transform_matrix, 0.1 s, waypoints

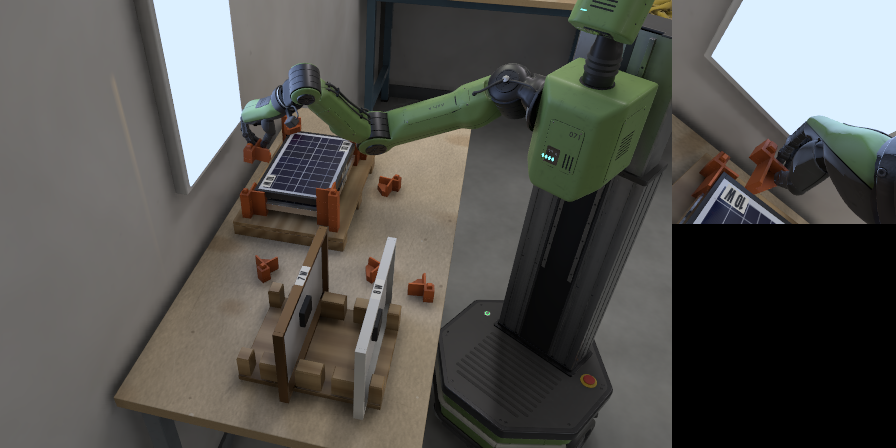R 510 -554 219, -12 -23 -97, 54 -83 13, 2, tips 15 37 124, 23 55 125, 6 54 125, -10 44 55. Base. Camera 1199 459 972, -52 -57 -64, -73 68 0
matrix: 0.836 0.537 -0.117 0.510 0.504 -0.834 -0.226 -0.554 -0.219 0.130 -0.967 0.219; gripper: 0.002; thumb: 0.015 0.037 0.124; index: 0.023 0.055 0.125; middle: 0.006 0.054 0.125; ring: -0.010 0.044 0.055
base: 0.000 0.000 0.000

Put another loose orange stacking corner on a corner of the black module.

matrix: 0.803 0.586 -0.106 0.556 0.574 -0.809 -0.127 -0.536 -0.160 0.041 -0.986 0.198; gripper: 0.000; thumb: 0.016 0.054 0.118; index: 0.022 0.047 0.122; middle: 0.005 0.046 0.121
